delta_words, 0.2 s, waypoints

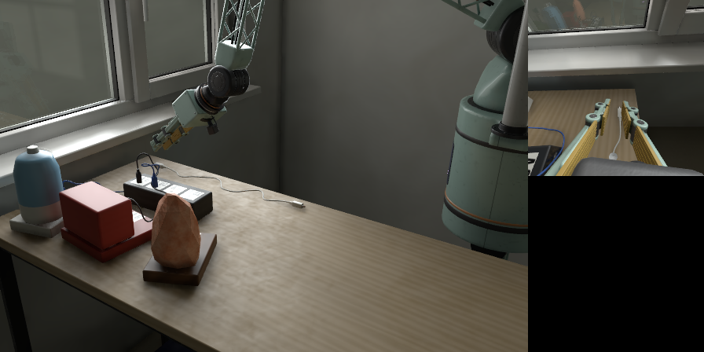R -308 552 1509, -64 67 39, 62 15 77, 30. Base. Camera 643, 0 40 92, 100 -1 0

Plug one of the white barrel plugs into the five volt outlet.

R right 4 down 11 away 7 tipaway 8 ccw 4 tipright 1
